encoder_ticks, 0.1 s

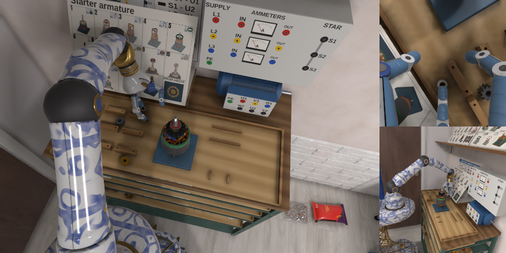R joints -19 48 -7 71 -13 80 -102, 561 58 65, -22 -36 -91, -53 82 -20, 77, tips 0 -46 147, 40 23 147, -40 23 147. Torso joints 506. Base. Camera 120 -158 797, 48 7 -87, 22 -97 4
1832,2593,1970,2853,1904,2954,882,77,0,-46,147,40,23,147,-40,23,147,506,0,0,2048

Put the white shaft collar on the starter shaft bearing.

1832,2595,1970,2855,1904,2950,883,76,0,-46,147,40,23,147,-40,23,147,506,0,0,2048
